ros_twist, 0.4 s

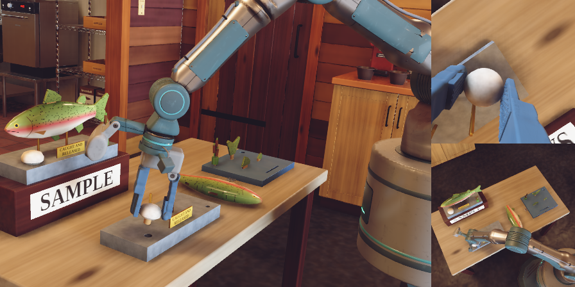R 632 331 96, 19 9 -98, 88 42 21, 48. Base. Camera 218 1286 547, 25 -93 -27, -96 -28 8

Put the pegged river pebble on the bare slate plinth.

twist: {linear: {x: -0.001, y: 0.000, z: -0.029}, angular: {x: 0.00, y: 0.00, z: 0.00}}
gripper: {position: 0.039}
cmd_vel: {linear: {x: 0.000, y: 0.000}, angular: {z: 0.000}}
